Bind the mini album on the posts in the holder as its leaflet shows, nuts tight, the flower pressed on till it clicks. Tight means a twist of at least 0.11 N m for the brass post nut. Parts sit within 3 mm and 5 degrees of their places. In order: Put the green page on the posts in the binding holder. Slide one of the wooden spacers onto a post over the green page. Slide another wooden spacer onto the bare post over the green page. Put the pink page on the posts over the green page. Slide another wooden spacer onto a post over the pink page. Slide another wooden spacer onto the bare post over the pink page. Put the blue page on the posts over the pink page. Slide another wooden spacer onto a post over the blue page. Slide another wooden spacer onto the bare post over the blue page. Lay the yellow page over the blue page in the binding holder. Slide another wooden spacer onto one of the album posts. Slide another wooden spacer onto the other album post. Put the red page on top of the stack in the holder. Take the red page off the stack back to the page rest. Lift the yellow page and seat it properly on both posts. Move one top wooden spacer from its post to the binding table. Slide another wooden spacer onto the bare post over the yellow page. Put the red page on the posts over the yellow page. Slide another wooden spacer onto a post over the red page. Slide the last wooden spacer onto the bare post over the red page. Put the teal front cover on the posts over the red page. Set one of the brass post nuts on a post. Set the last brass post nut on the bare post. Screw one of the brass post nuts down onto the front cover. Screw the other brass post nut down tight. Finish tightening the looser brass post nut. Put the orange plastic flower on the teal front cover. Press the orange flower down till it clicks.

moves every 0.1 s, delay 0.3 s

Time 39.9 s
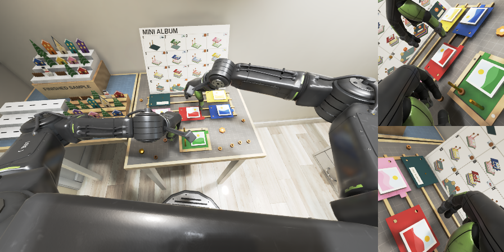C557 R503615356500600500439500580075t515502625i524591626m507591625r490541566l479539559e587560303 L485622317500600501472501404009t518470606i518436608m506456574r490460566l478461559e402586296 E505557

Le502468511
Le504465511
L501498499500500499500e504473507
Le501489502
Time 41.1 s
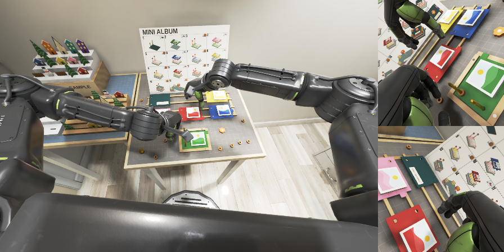C557 R503615356500600500439500580075t515502625i524591626m507591625r490541566l479539559e587560303 L484622319501600500466500406012t518473606i517434608m506456574r490460566l478461559e400561304 E505557

L497505513501517500500e490491493
L497505512500517500500
L497505511500517500500
L498505509500516500500
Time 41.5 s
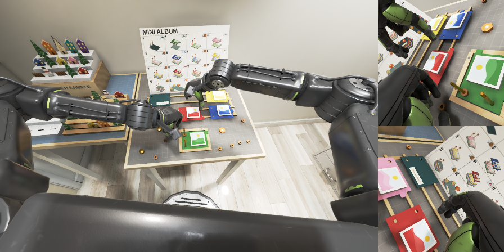C557 R503615356500600500439500580075t515502625i524591626m507591625r490541566l479539559e587560303 L483626324500600500444500417013t518473606i517433608m506456574r490460566l478461559e395559299 E505557

L498507509500515500500
L498509509500513500500
L498511507
L499512505500502500500
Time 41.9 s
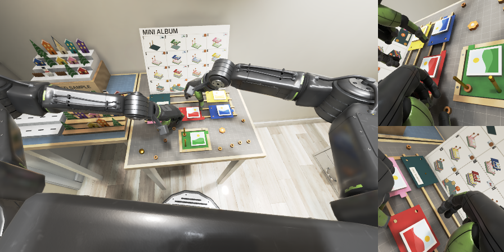C557 R503615356500600500439500580075t515502625i524591626m507591625r490541566l479539559e587560303 L482628329500600500427500432013t518473606i517433608m506456574r490460566l478461559e392555298 E505557

L500508502
hold
hold
hold
